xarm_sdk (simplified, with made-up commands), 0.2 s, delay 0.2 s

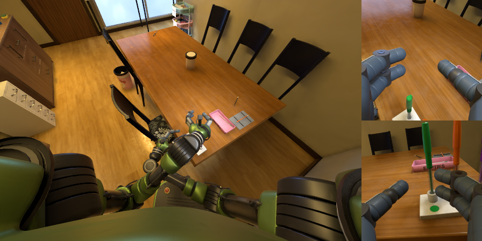R 418 39 92, 62 -78 2, -78 -62 -4, 32, tips 0 -25 145, 12 24 147, -12 24 146. L 450 -47 262, 95 3 -31, 3 -100 0, 40, tips 0 29 146, 12 -28 147, -12 -28 147. Base. Camera 101 7 741, 54 5 -84, 9 -100 0
right.set_servo_cartesian([418.3, 38.8, 91.7, -60.1, -87.4, -171.5])
right.set_gripper_position(218)
right.move_thumb(0.0, -25.4, 145.3)
right.move_index(11.5, 23.8, 146.9)
right.move_middle(-11.5, 24.1, 146.5)
left.set_servo_cartesian([450.5, -47.3, 262.0, 179.7, -72.1, 2.2])
left.set_gripper_position(267)
left.move_thumb(0.0, 29.0, 145.7)
left.move_index(11.5, -27.8, 147.0)
left.move_middle(-11.5, -27.7, 146.7)
base.move(0.0, 0.0, 0.0)

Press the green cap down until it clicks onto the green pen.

finish()
